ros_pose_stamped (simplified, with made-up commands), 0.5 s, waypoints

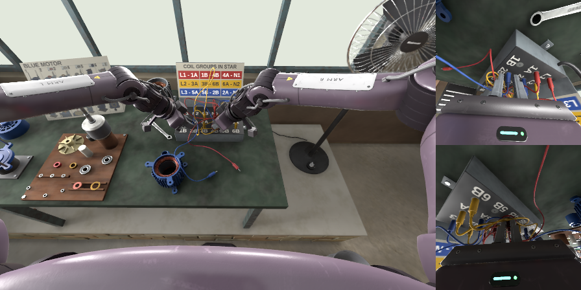R 585 25 72, 31 45 -83, -82 57 0, 8. L 583 122 72, 28 -48 -83, 87 50 0, 20. Base. Head 2 55. Camera 123 4 589, 58 2 -82, 4 -100 0
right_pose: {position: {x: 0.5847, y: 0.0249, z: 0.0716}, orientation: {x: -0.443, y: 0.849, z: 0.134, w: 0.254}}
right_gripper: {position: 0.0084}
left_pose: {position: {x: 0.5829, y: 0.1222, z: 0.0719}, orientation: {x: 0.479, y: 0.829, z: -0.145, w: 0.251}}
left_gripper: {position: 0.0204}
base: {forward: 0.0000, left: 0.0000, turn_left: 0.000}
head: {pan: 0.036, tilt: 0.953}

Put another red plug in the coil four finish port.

right_pose: {position: {x: 0.5859, y: 0.0249, z: 0.0713}, orientation: {x: -0.441, y: 0.855, z: 0.129, w: 0.243}}
right_gripper: {position: 0.0000}
left_pose: {position: {x: 0.5853, y: 0.1215, z: 0.0707}, orientation: {x: 0.478, y: 0.829, z: -0.146, w: 0.249}}
head: {pan: 0.037, tilt: 0.953}
